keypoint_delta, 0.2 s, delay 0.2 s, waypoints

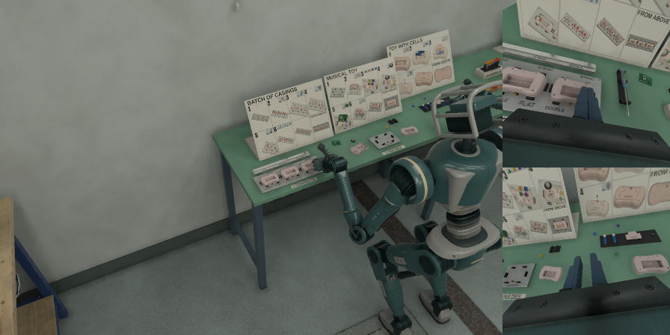R 888 1269 1762, -44 56 70, 85 1 53, 16. L 227 1369 1484, -33 56 76, 92 0 40, 0. Base. Camera 2242, -4 68 73, 100 6 0

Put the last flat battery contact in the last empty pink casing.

R500500500 L500506500 B500500500
